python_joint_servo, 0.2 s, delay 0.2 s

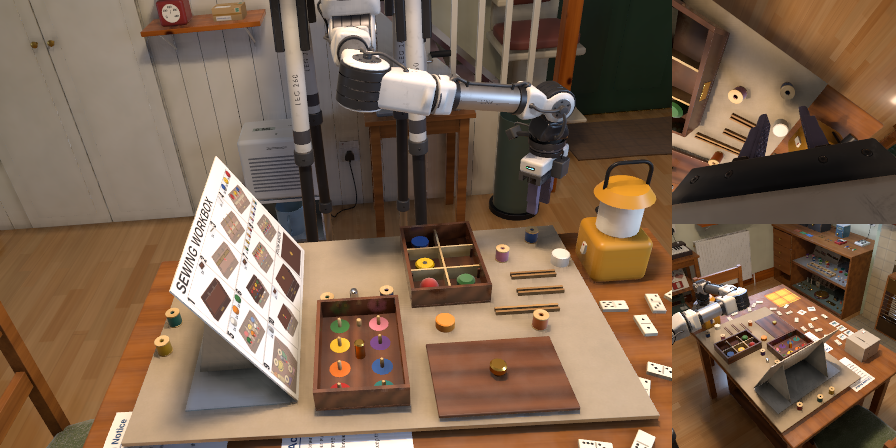R joints 4 93 -102 104 90 -78 54, 577 361 131, 0 0 -100, -71 71 0, 42. Torso joints 690. Base. Camera 1576 -12 789, -83 -5 -56, 0 100 -9
arm.servo_j([0.072, 1.625, -1.781, 1.816, 1.573, -1.355, 0.950])
arm.gripper.move(0.042)
torso.move(0.690)
base.move(0.000, 0.000, 0.000)

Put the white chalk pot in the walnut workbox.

arm.servo_j([0.076, 1.625, -1.781, 1.818, 1.573, -1.354, 0.948])
base.move(-0.014, 0.020, 0.000)
